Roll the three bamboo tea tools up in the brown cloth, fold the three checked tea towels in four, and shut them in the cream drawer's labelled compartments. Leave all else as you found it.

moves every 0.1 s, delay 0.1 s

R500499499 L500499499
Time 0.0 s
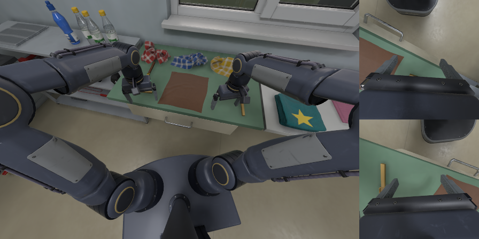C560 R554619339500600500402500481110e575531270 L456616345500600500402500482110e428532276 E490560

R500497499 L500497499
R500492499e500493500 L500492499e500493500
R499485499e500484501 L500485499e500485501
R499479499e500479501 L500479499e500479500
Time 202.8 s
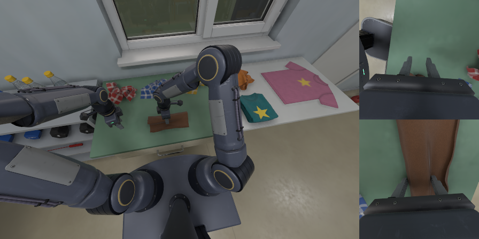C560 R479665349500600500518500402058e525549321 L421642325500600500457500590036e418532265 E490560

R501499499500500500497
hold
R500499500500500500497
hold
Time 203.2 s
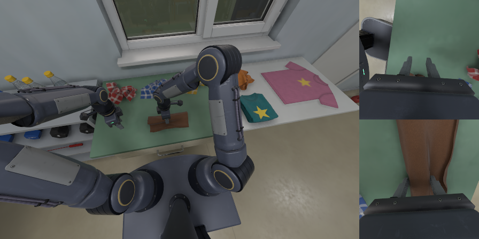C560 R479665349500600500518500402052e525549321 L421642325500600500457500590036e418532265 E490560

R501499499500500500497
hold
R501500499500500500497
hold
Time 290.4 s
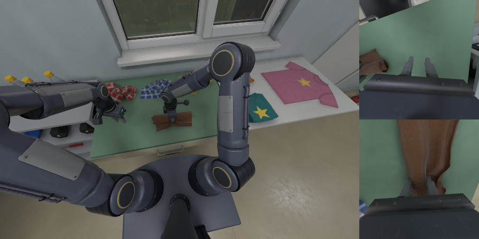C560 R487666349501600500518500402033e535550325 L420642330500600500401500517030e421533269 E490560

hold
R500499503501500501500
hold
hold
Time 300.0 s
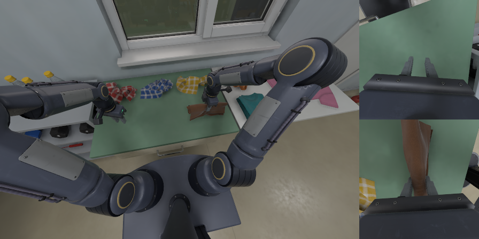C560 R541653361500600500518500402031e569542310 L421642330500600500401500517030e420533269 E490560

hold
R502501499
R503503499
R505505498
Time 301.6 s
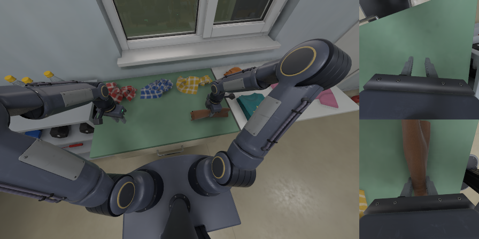C560 R547660355500600500518500402031e571542309 L421642330500600500401500517030e420533269 E490560

R503501484
R503501485
R504501485
R503500486
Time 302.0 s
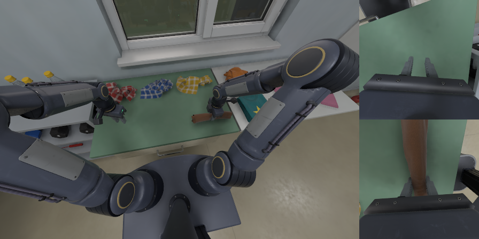C560 R549661348500600500518500402031e572540306 L421642330500600500401500517030e420533269 E490560

R502500488
R501500491
R501500494
R501500496
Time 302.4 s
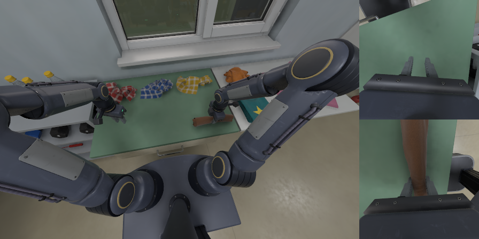C560 R550661344500600500518500402031e573539303 L421642330500600500401500517030e420533270 E490560

hold
R500499499
hold
hold
hold
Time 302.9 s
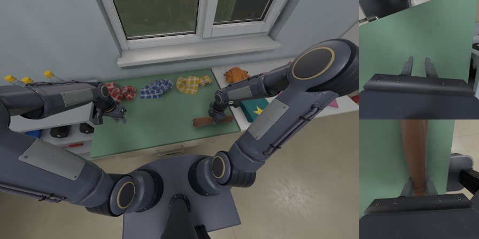C560 R550661343500600500518500402031e573539303 L421642330500600500401500517030e420533270 E490560

hold
hold
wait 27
R500500498
R501501496
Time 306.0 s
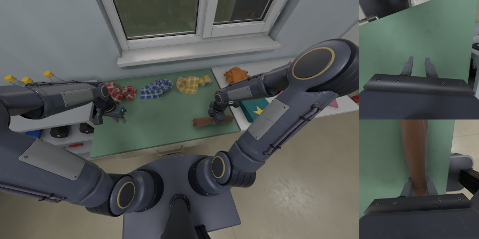C560 R550661343500600500518500402031e573539303 L421642330500600500401500517030e420533269 E490560

R501502494
R501502493
R501503493
R501504493
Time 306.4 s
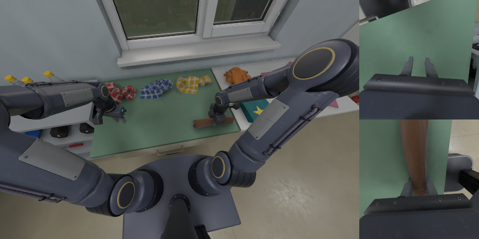C560 R551662340500600500518500402031e573539303 L421642330500600500401500517030e420533270 E490560

R501504492
R501503492
R501503492
R501503493
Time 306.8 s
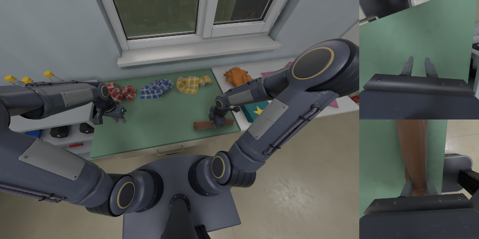C560 R551664338500600500518500402031e573539303 L421642330500600500401500517030e420533270 E490560

R501502495
R501501496
hold
hold
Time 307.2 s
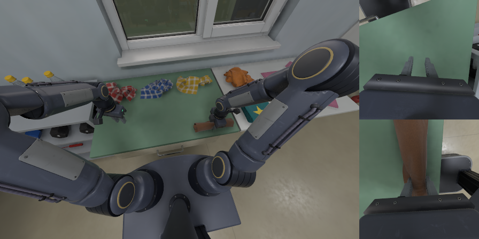C560 R551665336500600500518500402031e573539303 L421642330500600500401500517030e420533270 E490560

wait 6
R500499499500500500510
R500499499500500500509
hold
hold
hold
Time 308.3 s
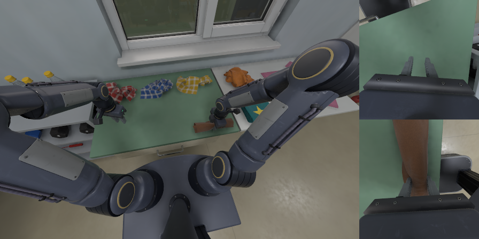C560 R551665336500600500518500402040e573539303 L421642330500600500401500517030e420533270 E490560

hold
R500500500500500500510
hold
hold
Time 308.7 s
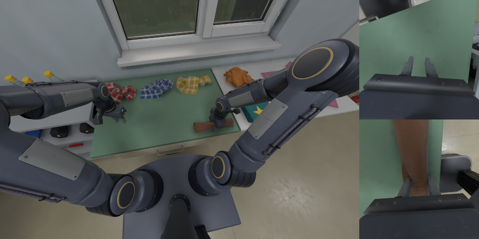C560 R551665336500600500518500402040e573539303 L421642330500600500401500517030e420533270 E490560

hold
hold
hold
R500499499501500500509
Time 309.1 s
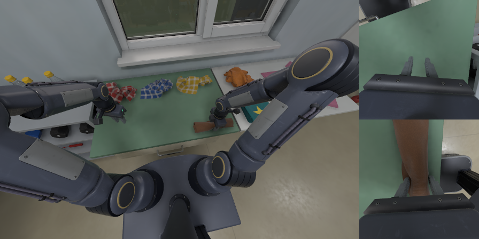C560 R551665336500600500518500402050e573539303 L421642330500600500401500517030e420533270 E490560

hold
hold
hold
hold
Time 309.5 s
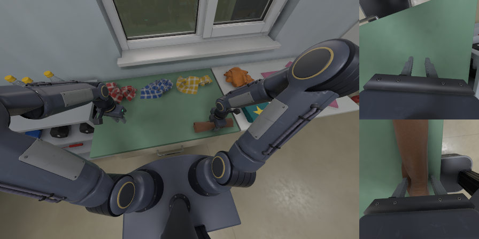C560 R551665336500600500518500402059e573539303 L421642330500600500401500517030e420533270 E490560

hold
R500499499
R500497499
R500494499
R500490499
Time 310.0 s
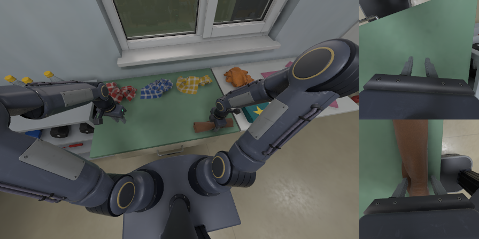C560 R551665336500600500518500402059e573538302 L421642330500600500401500517030e420533270 E490560

R500487500
R500485501
R500484501
R500484500
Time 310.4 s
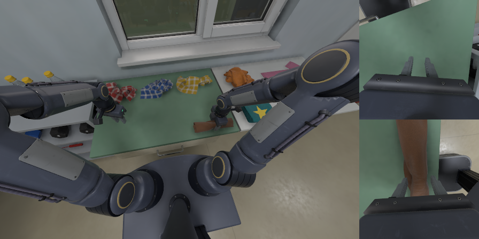C560 R551660336500600500518500402059e573536297 L421642330500600500401500517030e420533270 E490560

R500484500
R500483501
R501484504500501500500
R503485508499502500500
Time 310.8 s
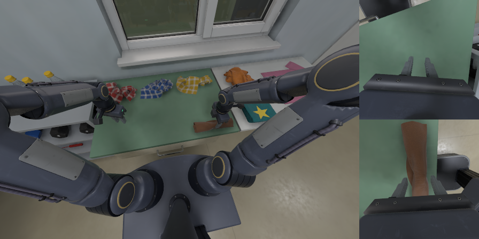C560 R551653337500600501518500402059e574534291 L421642330500600500401500517030e420533270 E490560

R505484515500504500500
R509483523500506500500
R512483528500508500496
R514483532500510500500
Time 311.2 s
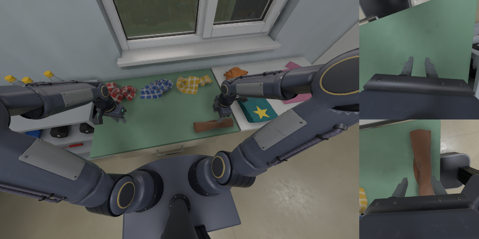C560 R554646343500600500513500401059e574534289 L421642330500600500401500517030e420533270 E490560

R514484533500510500500
R513485531500509500500
R511488526501508500496
R508491520501506500500
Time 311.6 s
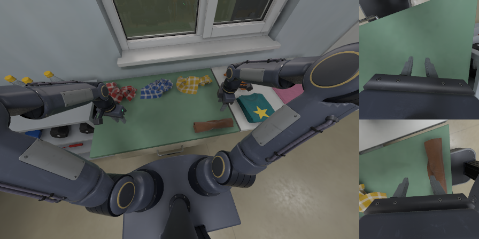C560 R559639357500600500499500400055e574536295 L420642330500600500401500517030e420533269 E490560

R505494512500504500496
R502497504
R500499501501500500496
R500499499
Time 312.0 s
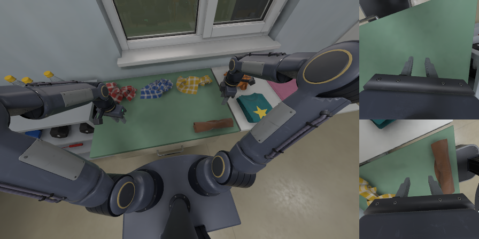C560 R562636363500600500492500400047e574537298 L421642330500600500401500517030e420533269 E490560

R500499499500500500497
hold
hold
L501501505500504500500
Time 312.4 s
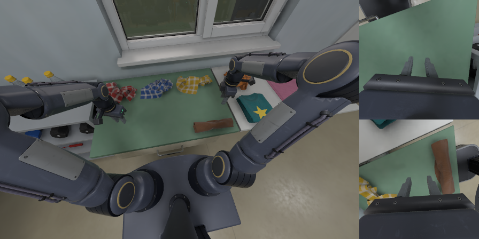C560 R562636364500600500492500400040e574537298 L421642330500600500401500517030e420533269 E490560

L502502512500508500500
L504503518500512500500
L504503522501515500500
L505504526501518500500
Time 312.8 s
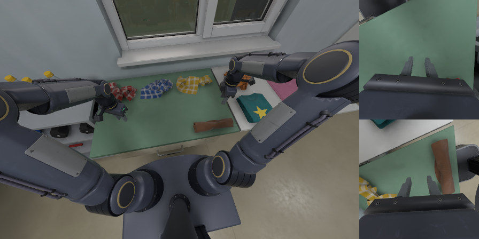C560 R562636364500600500492500400040e574537298 L421642335500600500404500527030e421534274 E490560

L506505530500520500500
L506506532500522500500
L507506535500524500500
L507506536501524500500
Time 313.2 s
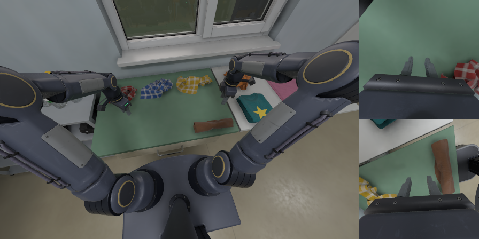C560 R562636363500600500492500400040e574537298 L424645347500600499416500554030e421539285 E490560

L507506537501524500500
L507507537501524500500
L507508537500524500500
L506508535500523500500
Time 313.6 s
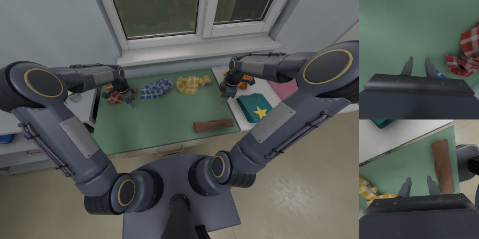C560 R562636363500600500492500400040e574537297 L427648364500600500441500581030e420547298 E490560

L506507534501522500500
L506507531501520500500
L506508529501518500500
L505509525501516500500
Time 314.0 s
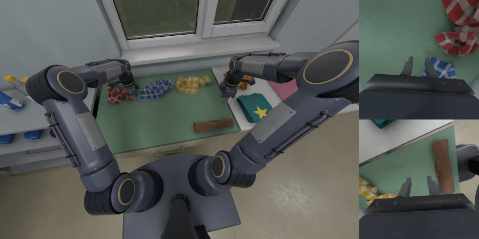C560 R562636363500600500492500400040e574537297 L429651379500600500471500596030e421558309 E490560

L504508521500513500500
L502507515500508500500
L502508511501505500500
L501509506
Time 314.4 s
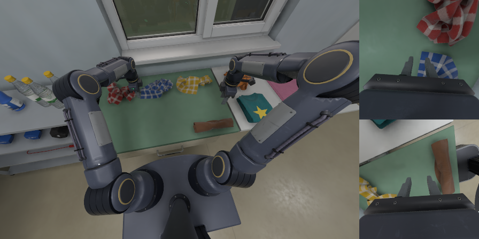C560 R562636363500600500492500400040e574537297 L431655389500600499490501599030e423567316 E490560

L501510504
L500511503
L500511502
L500511502
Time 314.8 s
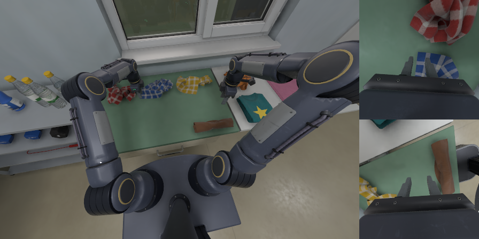C560 R562636363500600500492500400040e574537297 L432660391500600500492500600030e424571319 E490560

L500510501
L500509501
L500506500
L500505499
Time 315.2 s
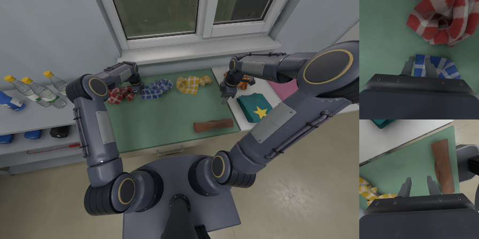C560 R562636363500600500492500400040e574537297 L432665392500600500492500600030e424574321 E490560

L500503499
hold
L500501499
hold
hold
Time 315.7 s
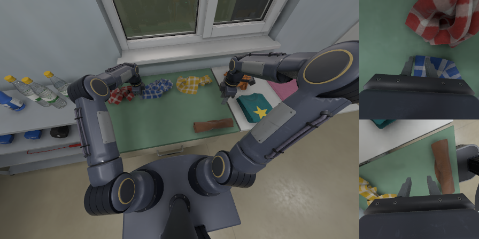C560 R562636363500600500492500400040e574537297 L432666392500600500492500600030e424575321 E490560

L500501500500501500495
L500501501500501500492
L500501502
L500501502
L500501502
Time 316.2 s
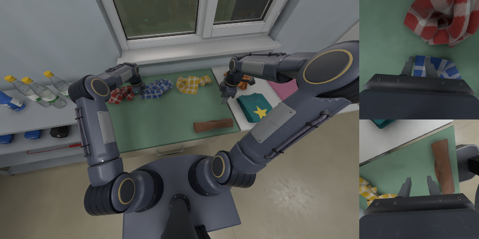C560 R562636363500600500492500400040e574537297 L432666393500600500493500600030e424575321 E490560

L500501502499500500492
L500501502
L500501501500500500494
L499501502
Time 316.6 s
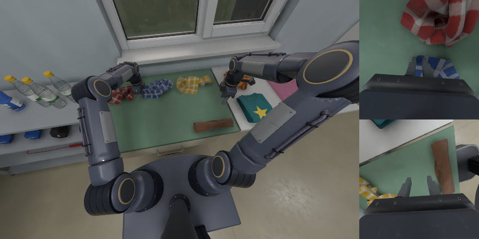C560 R562636363500600500492500400040e574537297 L432666395500600500492500600015e425577322 E490560

L499501502500500500497
hold
L500502499500500500503
L500502499500500500497
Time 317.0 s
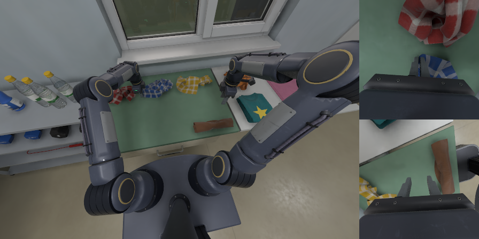C560 R562636363500600500492500400040e574537297 L431666396500600500492500600004e425578323 E490560

hold
hold
hold
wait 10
L500497497500500499500
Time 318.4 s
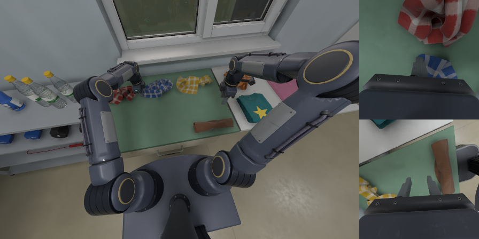C560 R562636363500600500492500400040e574537297 L431666396500600500492500600000e425578323 E490560

L501491496
L501485495501499499500
L502481494502499498500
L502479494502499498500
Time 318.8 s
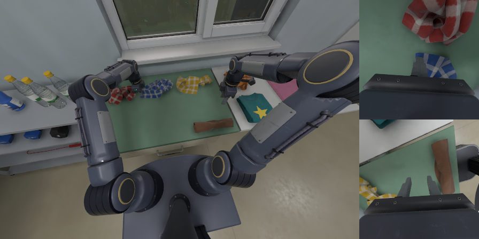C560 R562636363500600500492500400040e574537297 L432662394501600501491499600000e424575321 E490560

L501477493502499498500
L502475492502499498500
L502473492502499497500
L502473491502499497500
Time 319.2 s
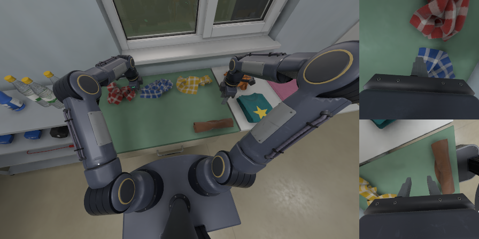C560 R562636363500600500492500400040e574537297 L433652392504600505490496599000e422567316 E490560

L502474491502499497500
L503475490502499497500
L502474489502499496500
L502472487503499495500
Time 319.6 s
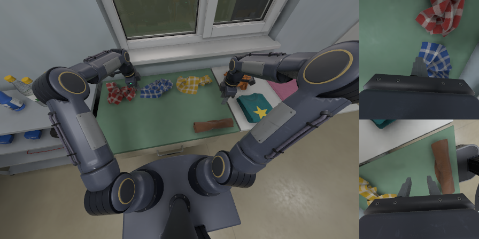C560 R562636363500600500492500400040e574537297 L434641388509599508488493599000e420559310 E490560

L503472486503500495500
L503470485503500495500
L503470484503499494500
L503469483504499493500
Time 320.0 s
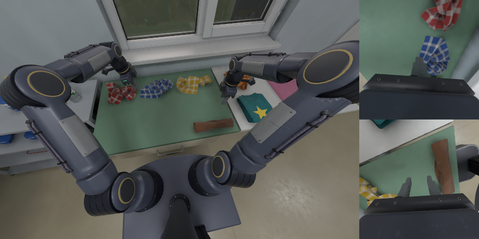C560 R562636363500600500492500400040e574537297 L435629382516598513487489599000e417551301 E490560

L504468482504499493500
L504468482503500493500
L504469482503500493500
L503469482503500493500
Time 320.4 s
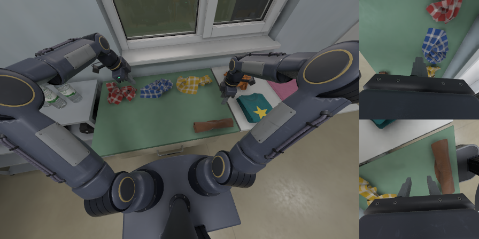C560 R562636363500600500492500400040e574537297 L437615375526595518484485598000e413544289 E490560

L503468482503500492500
L504469482503500492500
L504470483502500492500
L505469483502501492500
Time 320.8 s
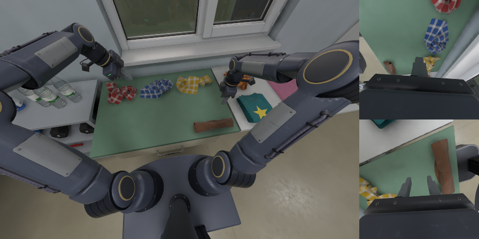C560 R562636363500600500492500400040e574537297 L439602368536590523482482597000e411539278 E490560

L504468483501501492500
L504466482501501491500
L505465482502502490500
L505464481502502490500
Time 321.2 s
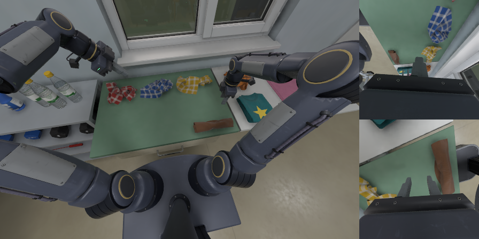C560 R562636363500600500492500400040e574537298 L441588361548584525481482597000e411536269 E490560

L506464481502502490500
L506465481502502490500
L505466482501502490500
L504469483501502490500
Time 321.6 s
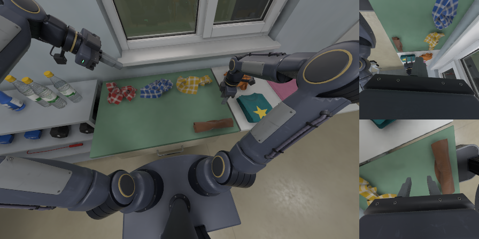C560 R562636364500600500492500400040e574537298 L443573353560575525482482597000e411534260 E490560

L505471484502502491500
L505474486501502492500
L504477488501502493500
L502483491501501495500
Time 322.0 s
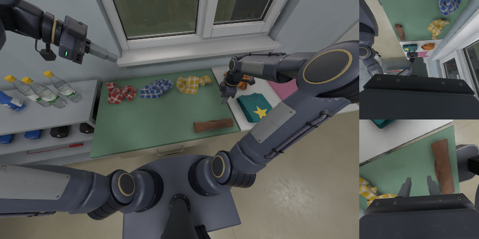C560 R562636364500600500492500400040e574537298 L445561347570567525482483597000e412533255 E490560

L502489493501501497500
L501494496
L500497498500500499500
hold
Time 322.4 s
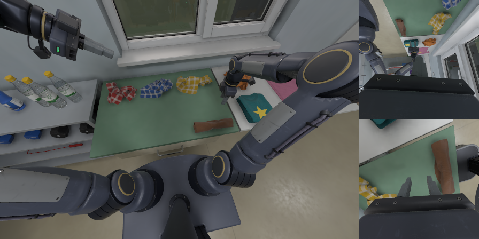C560 R562636364500600500492500400040e574537298 L446556345573563525482482597000e413533253 E490560

L500500499
hold
hold
L499506502499500502510
L498514506499500504513
